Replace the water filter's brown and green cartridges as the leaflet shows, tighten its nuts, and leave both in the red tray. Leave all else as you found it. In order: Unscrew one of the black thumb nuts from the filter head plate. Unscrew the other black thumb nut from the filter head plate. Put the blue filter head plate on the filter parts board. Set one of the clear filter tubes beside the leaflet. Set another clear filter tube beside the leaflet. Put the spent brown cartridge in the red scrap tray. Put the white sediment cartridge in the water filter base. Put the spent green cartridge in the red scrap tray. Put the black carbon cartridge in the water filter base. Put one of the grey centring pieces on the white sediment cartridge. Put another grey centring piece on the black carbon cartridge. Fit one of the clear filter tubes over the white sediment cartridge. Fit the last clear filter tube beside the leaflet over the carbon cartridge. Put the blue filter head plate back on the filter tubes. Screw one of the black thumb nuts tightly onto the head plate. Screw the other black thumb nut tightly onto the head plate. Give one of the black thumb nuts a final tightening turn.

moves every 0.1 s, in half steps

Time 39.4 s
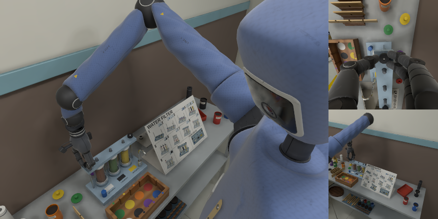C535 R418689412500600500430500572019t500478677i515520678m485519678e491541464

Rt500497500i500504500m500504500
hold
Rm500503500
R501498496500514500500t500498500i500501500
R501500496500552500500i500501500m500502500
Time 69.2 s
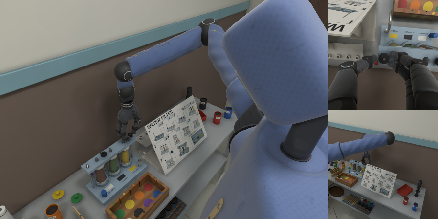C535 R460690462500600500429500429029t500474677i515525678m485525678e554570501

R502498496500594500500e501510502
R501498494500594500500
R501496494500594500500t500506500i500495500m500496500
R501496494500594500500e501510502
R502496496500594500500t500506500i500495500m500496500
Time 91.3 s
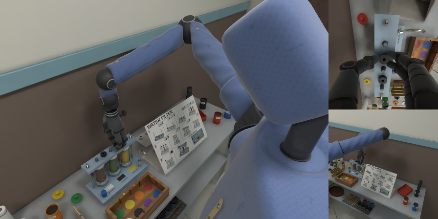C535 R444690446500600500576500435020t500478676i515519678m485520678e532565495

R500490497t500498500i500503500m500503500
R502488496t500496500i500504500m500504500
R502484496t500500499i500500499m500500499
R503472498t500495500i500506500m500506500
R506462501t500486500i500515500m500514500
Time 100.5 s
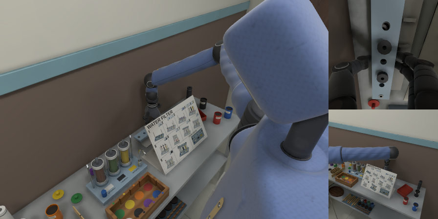C535 R485735528500600500576500435053t500462676i515538677m485538678e577594505

R500494497e496504501
Re493494500
hold
hold
hold
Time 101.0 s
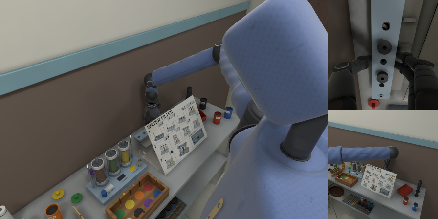C535 R485735528500600500576500435053t500462676i515538678m485538678e577594505

hold
Rt500514497i500489498m500488497
R500492497t500504500i500497500m500497500
R500490497t500499500i500501500m500501500
R500488497t500498500i500502500m500502500
R500486497t500497500i500503500m500503500
R500480497t500496500i500504500m500504500
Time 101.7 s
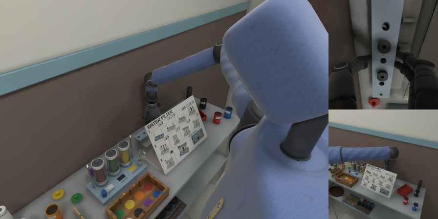C535 R485733528500600500576500435059t500459676i515540678m485540678e577593504

R502464496t500496500i500504500m500504500
R502444496t500497500
R500422497i500501500
R499406496
R492398483e506472498
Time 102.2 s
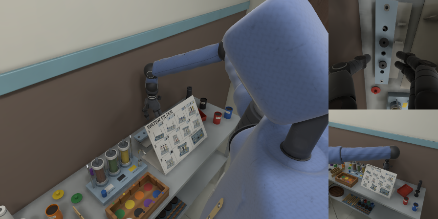C535 R485720528500600500576501435066t500455676i515544678m485544678e583589504

R485400469t500498500i500502500m500502500
R473408453
R466422438m500501500
R458440424
R452454416e453476500
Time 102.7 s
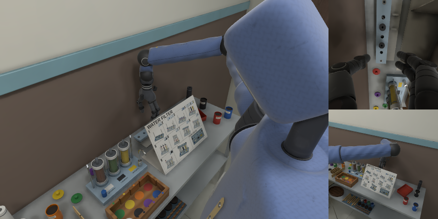C535 R478695514500600501576501435069t500453676i515545678m485545678e582583504

R449466411e447474499
R449470408
R451474407
R451474407e439466495
R450474410e434458492
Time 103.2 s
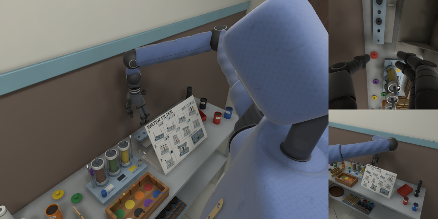C535 R464688490500600501576500435069t500453676i515545678m485545678e567575503

R450470410e436468490
R452474409e434480489
R450472410e429476485
R449472408e427456479
R449472408e428454476
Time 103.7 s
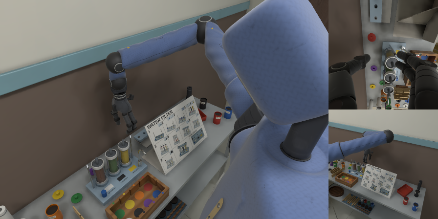C535 R450681466500600501576500435069t500453676i515545678m485545678e547565499

R452472409e427466475
R450472410
R450474410
R450474410
R450476410e426484468
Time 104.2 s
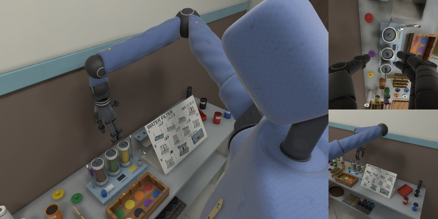C535 R436674442501600501576500435069t500453676i515545678m485545678e526557491

R453484410e427484465
R459506421e432500468
R468528437
R480544460
R491550477
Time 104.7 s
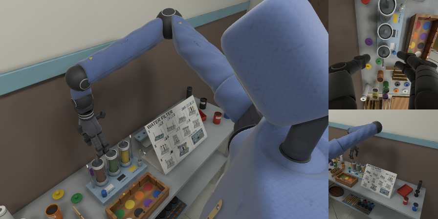C535 R426678424501600501576500435069t500453676i515545678m485545678e508558483

R497540490500500503500
R501524494
R502508496
hold
hold
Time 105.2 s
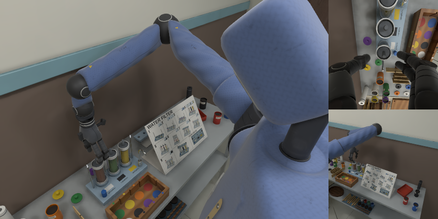C535 R425685423500600500576500435069t500453676i515545678m485545678e506562483

R500498497
hold
hold
hold
hold
R502516496
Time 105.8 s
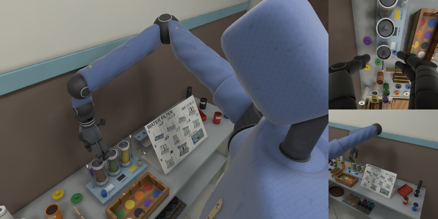C535 R425686423500600500576500435069t500453676i515545678m485545678e506562483

R500538497t500503500i500497500m500497500e490522500
R502552499t500504500e487530500
R502554499t500502500e494532505
R503544498t500505500i500496500m500496500
R502530496i500496500m500496500
